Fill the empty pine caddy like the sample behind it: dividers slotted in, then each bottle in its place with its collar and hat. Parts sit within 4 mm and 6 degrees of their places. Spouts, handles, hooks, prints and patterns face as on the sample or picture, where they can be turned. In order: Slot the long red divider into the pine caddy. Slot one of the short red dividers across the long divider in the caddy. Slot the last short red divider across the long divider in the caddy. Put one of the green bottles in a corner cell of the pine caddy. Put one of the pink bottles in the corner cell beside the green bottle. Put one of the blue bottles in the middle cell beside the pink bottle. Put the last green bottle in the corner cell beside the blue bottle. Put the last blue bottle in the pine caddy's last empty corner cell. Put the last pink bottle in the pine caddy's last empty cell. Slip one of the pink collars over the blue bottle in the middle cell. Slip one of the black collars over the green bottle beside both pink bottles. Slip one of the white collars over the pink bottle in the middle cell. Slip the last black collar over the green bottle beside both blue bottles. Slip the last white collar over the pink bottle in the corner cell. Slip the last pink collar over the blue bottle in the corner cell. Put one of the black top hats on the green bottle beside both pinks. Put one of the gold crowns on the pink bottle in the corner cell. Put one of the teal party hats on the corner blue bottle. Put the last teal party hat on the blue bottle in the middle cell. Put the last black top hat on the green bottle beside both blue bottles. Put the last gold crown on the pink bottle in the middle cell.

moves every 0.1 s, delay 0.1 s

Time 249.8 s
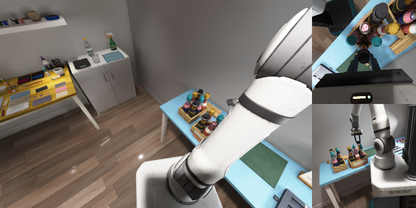C548 R608637330500600500504500600033e554519282 E492549

R500500500500500500509
R500500500500500500509
R500500500500500500509
R500500500500500500509
R500500500500500500509
R500500500500500500509
R500500500500500500509
R500502500500500500509
R499504499500500500509
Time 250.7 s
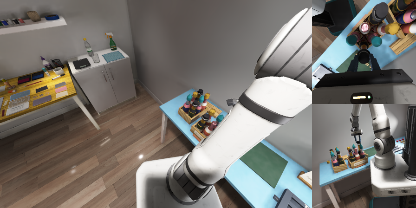C548 R608637330500600500504500600033e554519282 E492549

R499505499500500500509
R499505500500500500509
R500505500500500500509
R500506500500500500509
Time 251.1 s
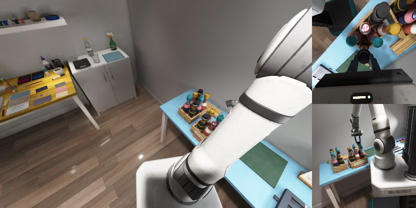C548 R608639330500600500504500600033e555520283 E492549

R500505500500500500509
R500505500500500500509
R500505500500500500509
R500506500500500500509
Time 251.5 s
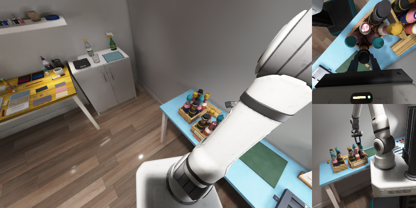C548 R608641330500600500504500600033e556520284 E492549

R500506500500500500509
R500506500500500500509
R500505500500500500509
R500505500500500500509
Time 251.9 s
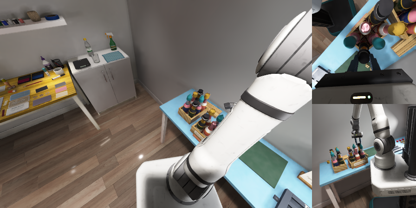C548 R608644330499600500504500600033e557521285 E492549

R500505500500500500509
R500505500500500500509
R500503500500500500509
R500501500500500500509
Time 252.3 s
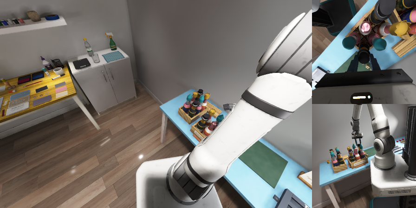C548 R608646330499600500504500600033e558521286 E492549

R500500500500500500509
R500500500500500500509
R500500500500500500509
R500500500500500500510
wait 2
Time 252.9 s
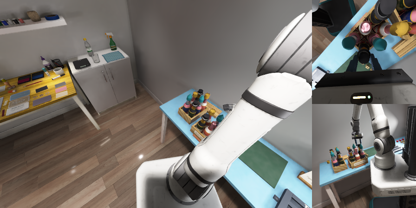C548 R608646330499600500504500600043e558521286 E492549

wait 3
R500490501
R501480505
R503475516500502500500
R505478529500503500497
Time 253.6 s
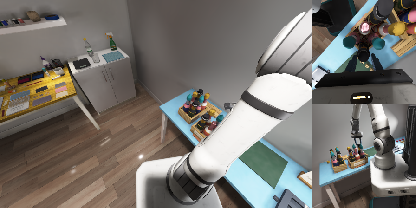C548 R608641331500600500504500600043e556520285 E492549

R508489546500504500500
R510500558500505500500
R512512565500507500500
R512518567500508500500
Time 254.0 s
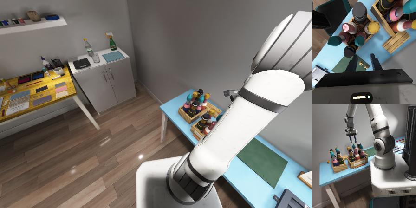C548 R611637350500600499510501599040e562525297 E492549

R511521566501508500500
R510522566501508500500
R507523565501508500503
R502524565501508500500
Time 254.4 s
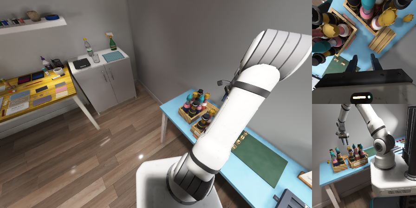C548 R616646376499600499521501598040e570538316 E492549

R495525564501509500500
R490527564501509500497
R484528562500508500500
R479528560500508499500
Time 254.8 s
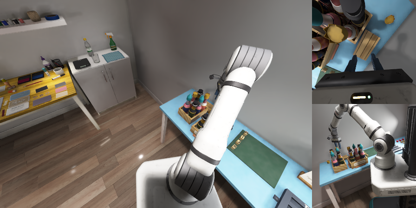C548 R613656402499600499533501595043e572554334 E492549

R474528558501508499500
R472529556501507500500
R474532550501506500500
R479533542501505500500
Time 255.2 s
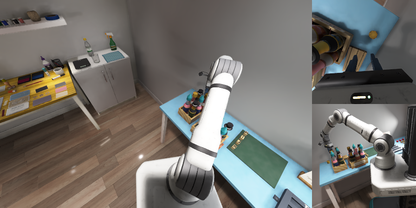C548 R603667425500600499542501591040e569574349 E492549

R486529527501503500500
R493522513501502500503
R498512504
hold
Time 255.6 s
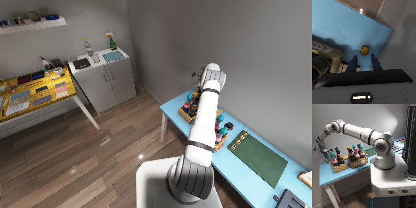C548 R598678434500600499546501589040e567585354 E492549

R501500500500500500497
hold
hold
hold
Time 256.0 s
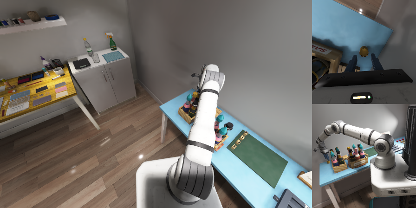C548 R598679435500600499546501589040e567585354 E492549

hold
hold
R499507500
R499514501
R499521501500500500503
